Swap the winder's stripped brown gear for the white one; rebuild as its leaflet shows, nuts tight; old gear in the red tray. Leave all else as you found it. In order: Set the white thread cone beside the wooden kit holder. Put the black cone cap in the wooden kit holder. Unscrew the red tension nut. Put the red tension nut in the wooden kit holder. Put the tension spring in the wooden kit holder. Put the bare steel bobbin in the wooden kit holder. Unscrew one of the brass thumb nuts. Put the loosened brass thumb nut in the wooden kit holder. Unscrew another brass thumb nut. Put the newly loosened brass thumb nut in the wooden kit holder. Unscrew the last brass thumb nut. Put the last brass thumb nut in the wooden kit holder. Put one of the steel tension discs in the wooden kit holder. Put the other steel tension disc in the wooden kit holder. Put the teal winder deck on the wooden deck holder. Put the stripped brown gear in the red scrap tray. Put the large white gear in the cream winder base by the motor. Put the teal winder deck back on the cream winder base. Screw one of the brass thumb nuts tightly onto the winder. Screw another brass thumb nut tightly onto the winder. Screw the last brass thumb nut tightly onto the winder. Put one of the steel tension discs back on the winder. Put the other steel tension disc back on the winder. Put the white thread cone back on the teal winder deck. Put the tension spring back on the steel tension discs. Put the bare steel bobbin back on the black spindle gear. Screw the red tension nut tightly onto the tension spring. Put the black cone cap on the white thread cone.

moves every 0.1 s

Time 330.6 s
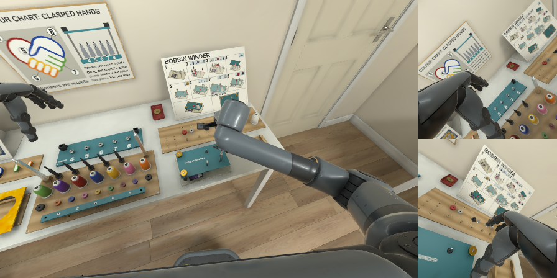C551 R510626357500600500493500600068t517490622i529604624m506544576r487540567e590598288 L391580327500600500511500401096t517513622i529394623m506393625r482393621e383588233 E495552

R504513531500495500500t500511501i499486498
R505517539500493500500i499488495
R506519543500493500500i499488489
R506519544501493501500t500501496i499488486
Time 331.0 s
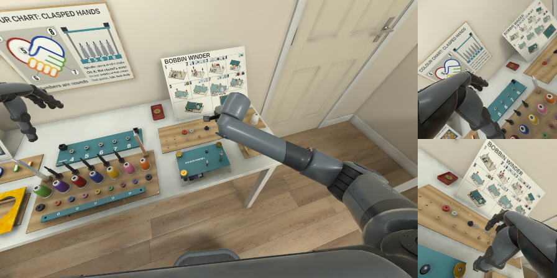C551 R512634373500600499483501599044t517503624i527584619m506544575r487540567e587596292 L391580327500600500511500401096t517513622i529394623m506393625r482393621e383588233 E495552

R506519544501492501500t500506492i499490490
R506520544501492500500t500511484i499490495e485489518
R506522542501492500500t500510486i499492499
R505525538501493501500t500509491
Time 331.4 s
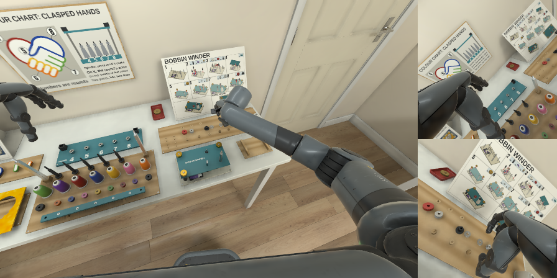C551 R514643393500600499471501596026t517514610i526571609m506544575r487540567e580592300 L391580327500600500511500401096t517513622i529394623m506393625r482393621e383588233 E495552

R504527526501496501500t500510497
R502526513501498500500t500504499i499495498m500500499
R501518504t500498500i500499500m500500499
Rt500502500i500501500m500499500
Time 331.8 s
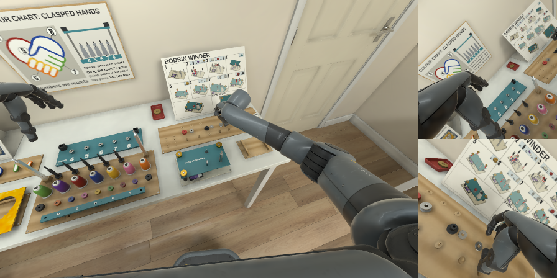C551 R515653400500600499467501595017t517521607i526566608m506544575r487540567e572592302 L392580327500600500511500401096t517513622i529394623m506393625r482393621e383588233 E495552

Rm500500501
hold
Rt500505499i499494498m500500499r500500499
Rt500501500i500500501m500500499r500500501
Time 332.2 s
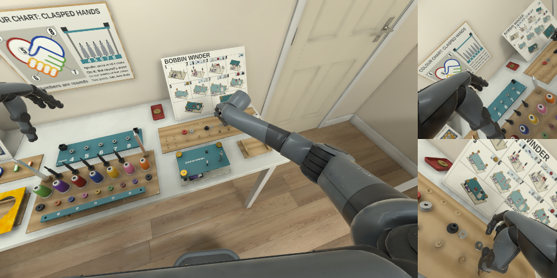C551 R515654400500600500467500595014t517524607i526567608m506544575r487540566e572592302 L391580327500600500511500401096t517513622i529394623m506393625r482393621e383588233 E495552

Ri500501500r500500501
Ri500503501
R500501500m500500501
R500508500
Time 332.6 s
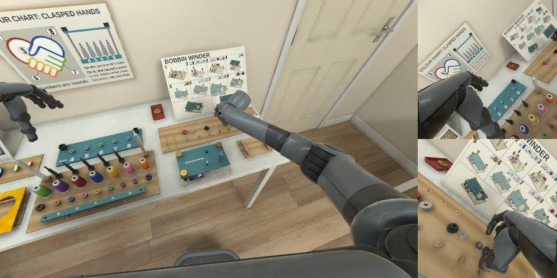C551 R515654400500600500467500595014t517525608i526568609m506544574r487540567e572592302 L391580327500600500511500401096t517513622i529394623m506393625r482393621e383588233 E495552

R500516501r500500499
R500519500
R500516500
R500509500
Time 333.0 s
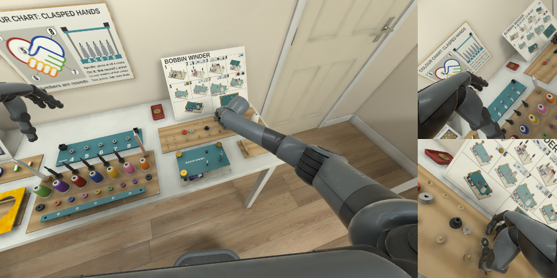C551 R515661400500600500467500595015t517525608i526568609m506544575r487540566e569594302 L391580327500600500511500401096t517513622i529394623m506393625r482393621e383588233 E495552

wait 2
Ri500501500
Rt500501500i500499500
Rt500505500i500496500
R500501500
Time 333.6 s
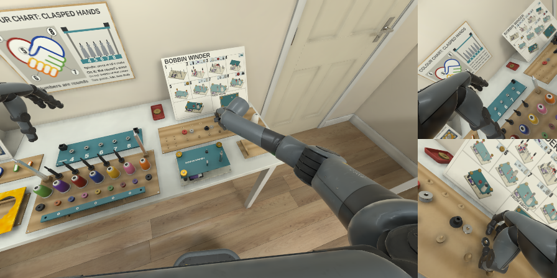C551 R515661400499600500467500595013t518526607i526566609m506544575r487540566e569594302 L391580327500600500511500401096t517513622i529394623m506393625r482393621e383588233 E495552

Ri500496500
Ri500496500
Rt500501500i500496500
Rt500502500i500496500
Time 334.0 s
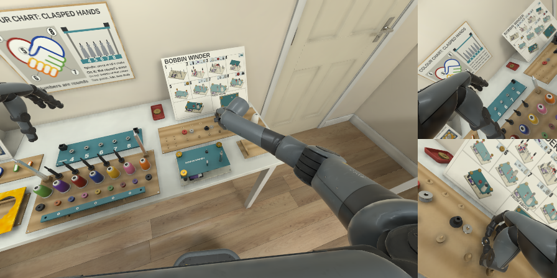C551 R515661401499600500467500595006t518529607i525561609m506544575r487540566e569594302 L391580327500600500511500401096t517513622i529394623m506393625r482393621e383588233 E495552

Rt500498500i500500501
Rt500501499i500498499m500500498r500500499
Rt500502499m500500497r500500497
Rt500503499i500497499
Rm500500497r500500497
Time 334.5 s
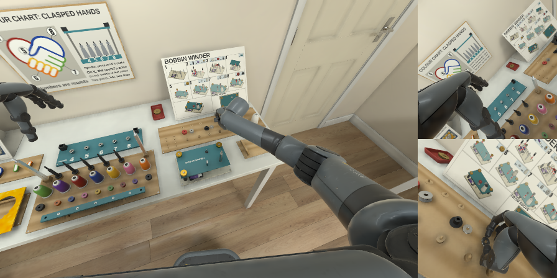C551 R515661400499600500467500595006t517529607i525561609m506544572r487540564e569594302 L391580327500600500511500401096t517513622i529394623m506393625r482393621e383588233 E495552

Ri500496499m500500497r500500497
Rt501504499m500500497
Rm500500497r500500497
hold
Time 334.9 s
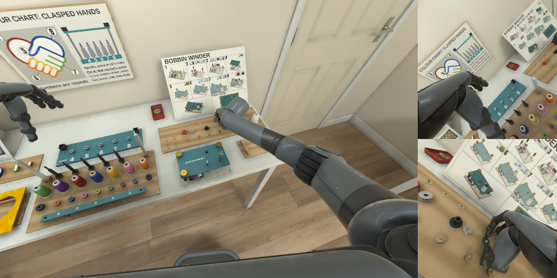C551 R515661401499600500467500595006t517529607i525561609m506544569r487540560e569594302 L391580327500600500511500401096t517513622i529394623m506393625r482393621e383588233 E495552

R500498500m500500497r500501498
R500492500
R500487500
R501486500
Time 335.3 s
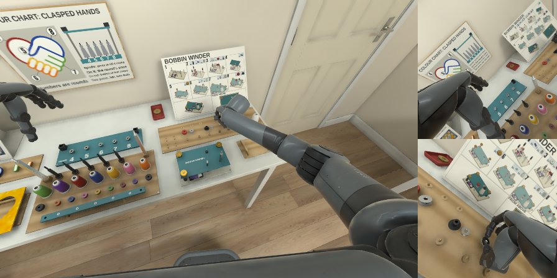C551 R515658400500600500468500595006t517529607i525561609m506544566r487541559e570593302 L391580327500600500511500401096t517513622i529394623m506393625r482393621e383588233 E495552

R500485499
R499482499
R498477491
R495472479e523498494
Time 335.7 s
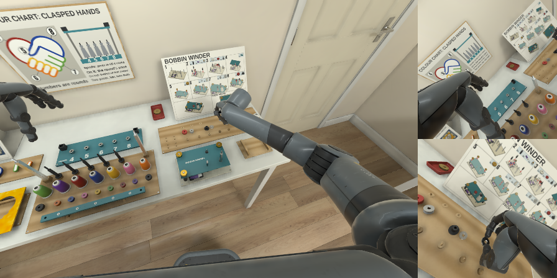C551 R515650399499600500467500595006t517529607i525561609m506544566r487541559e574592301 L391580327500600499511499401096t517513622i529394623m506393625r482393621e383588233 E495552

R493473466e527501489
R491478457e525505484
R489482452e522506482
R488482452
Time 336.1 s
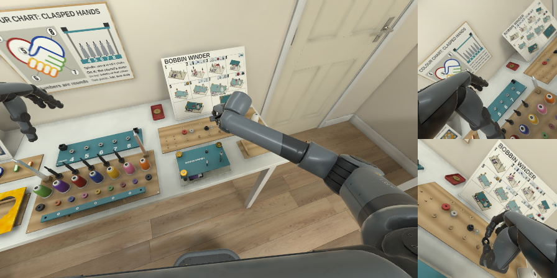C551 R511639379499600501467499595006t518529607i525561609m506544566r487541559e585594295 L391580327500600500511500401096t517513622i529394623m506393625r482393621e383588233 E495552

R489482452
R489483452
R489483452
R489483452
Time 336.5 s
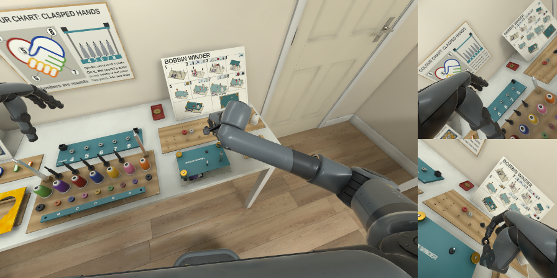C551 R506631358499600501468499595006t518529607i525561609m506544566r487541559e592597288 L391580327500600499511499401096t517513622i529394623m506393625r482393621e383588233 E495552

R488482452
R488483452e504504493
R490496458e503505492
R492516466
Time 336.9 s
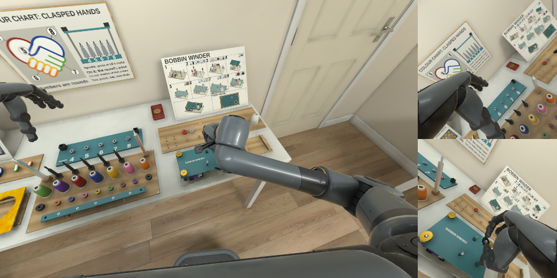C551 R502627339500600501468499595006t518529607i525561609m506544566r487541559e594599284 L392580327500600500511500401096t517513622i529394623m506393625r482393621e383588233 E495552

R495527479
R498529492
R500520499
R500508500
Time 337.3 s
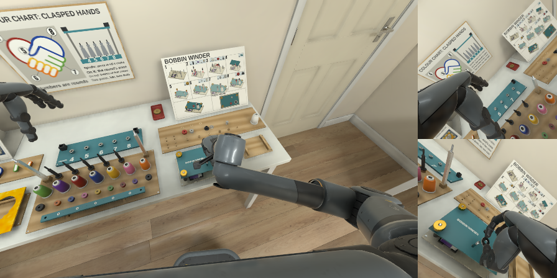C551 R502637335500600500468500595006t518529607i525561609m506544566r487541559e594602279 L391580327500600500511500401096t517513622i529394623m506393625r482393621e383588233 E495552

hold
hold
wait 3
R497502499
R494504497
